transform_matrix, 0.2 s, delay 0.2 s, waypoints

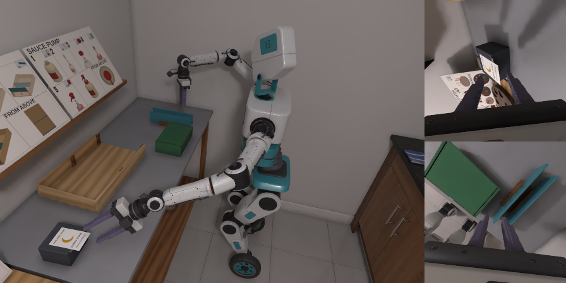R 540 -152 197, 0 0 -100, 55 -84 0, 33. L 575 769 105, 78 39 -50, -53 -3 -85, 60. Base. Camera 86 1314 972, 14 -82 -56, -97 -22 8
right matrix: 0.837 0.548 -0.001 0.540 0.548 -0.837 0.000 -0.152 -0.001 -0.001 -1.000 0.197; gripper: 0.033
left matrix: 0.346 -0.528 0.776 0.575 -0.921 -0.033 0.388 0.769 -0.179 -0.849 -0.497 0.105; gripper: 0.060
base: 0.000 0.000 0.000

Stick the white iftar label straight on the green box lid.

right matrix: 0.836 0.548 0.004 0.540 0.548 -0.836 -0.002 -0.152 0.002 0.003 -1.000 0.196
left matrix: 0.347 -0.529 0.774 0.580 -0.921 -0.035 0.388 0.770 -0.178 -0.848 -0.500 0.103
